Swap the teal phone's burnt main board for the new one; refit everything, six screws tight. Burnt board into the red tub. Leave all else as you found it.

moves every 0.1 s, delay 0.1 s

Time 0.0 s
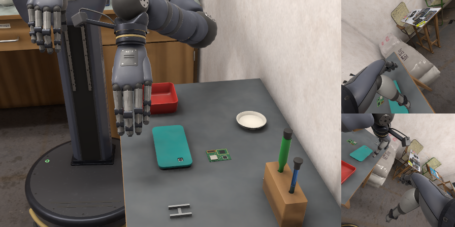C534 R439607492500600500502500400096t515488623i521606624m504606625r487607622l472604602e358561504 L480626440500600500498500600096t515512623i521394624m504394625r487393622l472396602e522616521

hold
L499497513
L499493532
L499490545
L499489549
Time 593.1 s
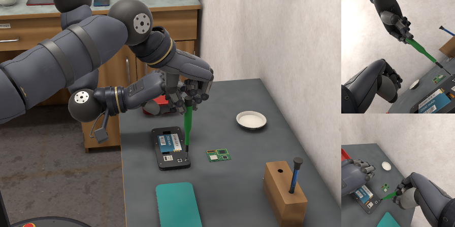C534 R512616429505600498584497554002t517535624i517559625m506545563r490543556l478542550e428576365 L512633458585549518449586507000t521456580i518452625m506457574r490460567l478461560e443594521

R501500500501476499500
R500500500501487500500
hold
hold
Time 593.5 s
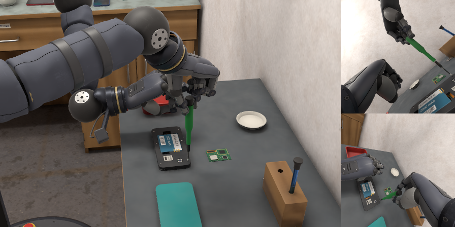C534 R512615429506600500570495572002t517535624i517559625m506545563r490543556l478542550e431571362 L512633458585549518449586507000t521456580i518452625m506457574r490460567l478461560e443594521

hold
R496500497503500497500
R492501493505500494500
R490501491506500493500
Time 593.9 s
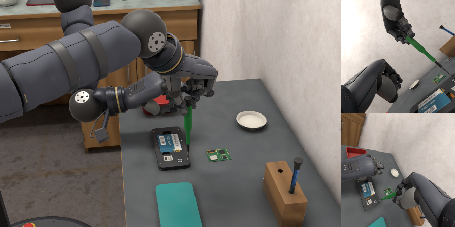C534 R511616428509600503569492572002t517535624i517559625m506545563r490543556l478542550e429571361 L512633458585549518449586507000t521456580i518452625m506457574r490460567l478461560e443594521

R490501491507500493500
R491501492507500493500
R492502492507500493500
R492503492507500493500
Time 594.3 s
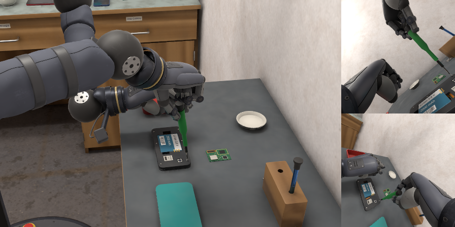C534 R507616425521597514567476570002t517535624i517559625m506545563r490543556l478542550e417568355 L512633458585549518449586507000t521456580i518452625m506457574r490460567l478461560e443594521

R491503492507500493500
R491503492507500493500
R492504493506500493500
R495503496504500496500
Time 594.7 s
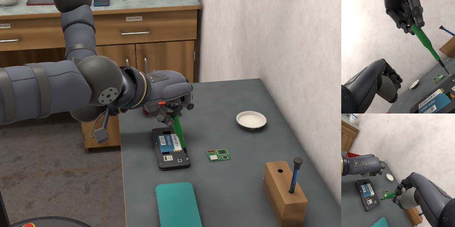C534 R504617422530593522564463567002t517535624i517559625m506545563r490543556l478542550e412564351 L512633458585549518449586507000t521456580i518452625m506457574r490460567l478461560e443594522

hold
R501500500500500500500
hold
hold
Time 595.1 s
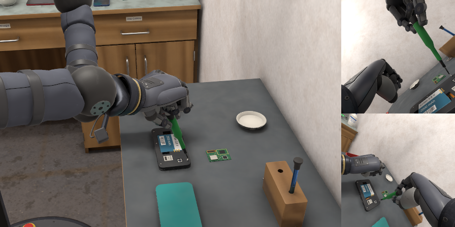C534 R504618421532592524564460566002t517535624i517559625m506545563r490543556l478542550e410562350 L512633458585549518449586507000t521456580i518452625m506457574r490460567l478461560e443594521

hold
R501500500
hold
R501500500
R501500500
